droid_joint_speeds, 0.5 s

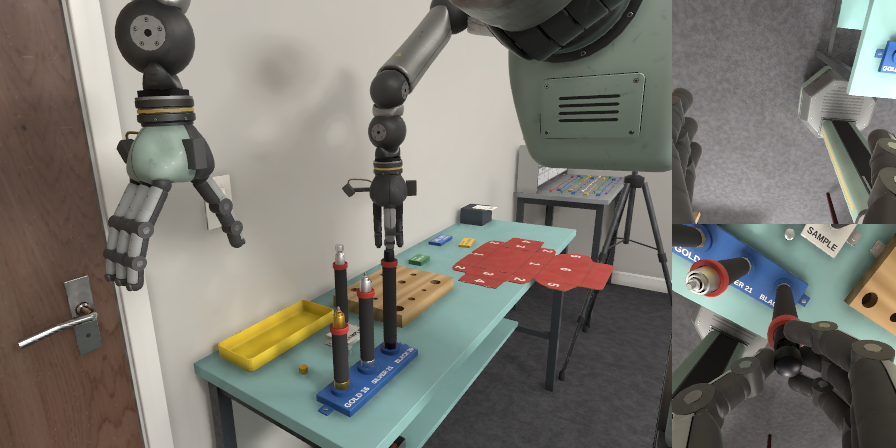R joints 109 15 -129 114 -53 4 -121, 436 -78 241, 0 -1 -100, 57 -82 0, 14, tips 0 -14 144, 23 9 144, 0 18 147, -23 9 144. L joints 146 73 -145 121 -82 11 -138, 407 420 368, 0 0 -100, 0 -100 0, 126, tips 0 76 145, 23 -74 147, 0 -74 147, -23 -74 147. Torso joints 947. Base. Camera -41 688 524, 61 -75 -26, -78 -62 -4

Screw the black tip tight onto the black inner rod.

[-0.19, 0.12, 0.25, -0.04, -0.27, -0.08, 2.06, 1.00, 0.000, 0.000, 0.000, 0.000, -0.002, 0.001, 0.000, -0.007, -0.002, 0.000, -0.002, 0.001, 0.00, 0.00, 0.00, 0.00, 0.00, 0.00, 0.00, 0.00, 0.000, 0.000, 0.000, 0.000, 0.000, 0.000, 0.000, 0.000, 0.000, 0.000, 0.000, 0.000, 0.000, 0.000, 0.000, 0.000]
